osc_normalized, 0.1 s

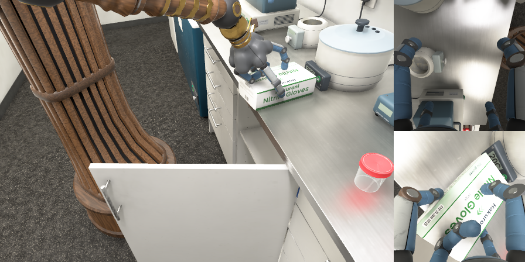R 736 150 964, 29 43 -86, 83 -56 0, 115, tips 0 -58 182, 72 0 179, -1 77 182, 24 3 117. L 652 469 1151, 0 0 -100, 0 -100 0, 195, tips 0 110 179, 110 0 179, 0 -110 179, -110 0 179. Camera 994 -586 1422, -46 60 -65, 83 55 -8

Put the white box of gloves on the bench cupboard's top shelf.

[-0.015, -0.017, 0.049, 0.000, 0.000, 0.000, -0.03, 0.000, 0.000, 0.000, 0.000, 0.000, 0.000, 0.000, 0.000, 0.000, 0.000, 0.000, 0.000, 0.003, 0.001, -0.002, 0.000, 0.000, 0.000, -1.00, 0.000, 0.000, 0.000, 0.000, 0.000, 0.000, 0.000, 0.000, 0.000, 0.000, 0.000, 0.000]
